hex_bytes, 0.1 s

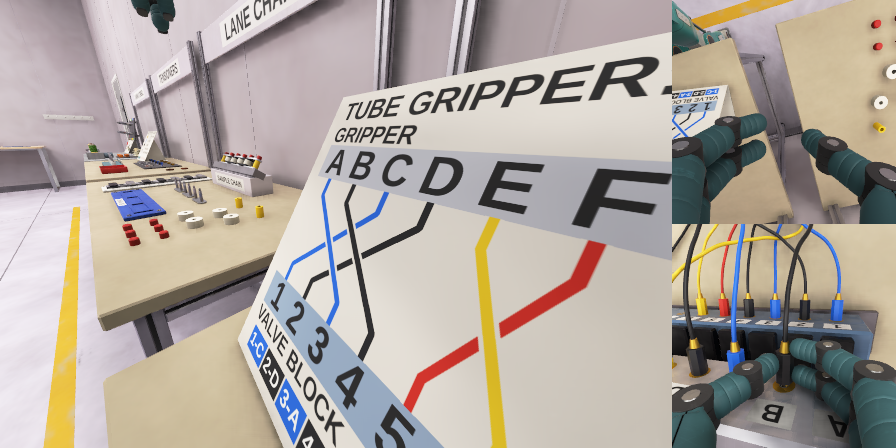R 551 52 31, 18 96 -19, -70 26 66, 8, tips 0 -12 144, 12 13 146, -12 13 146. L -205 -137 341, -2 100 0, -45 -1 89, 27, tips 0 22 146, 12 -21 147, -12 -21 147. Base. Head 46 20. Camera 225, 0 35 94, 100 0 0

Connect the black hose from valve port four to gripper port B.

8017F97F9800800800F358007BF80D80084180D80083380D800800800800800800C9F800800800800800800800800800800800800800800
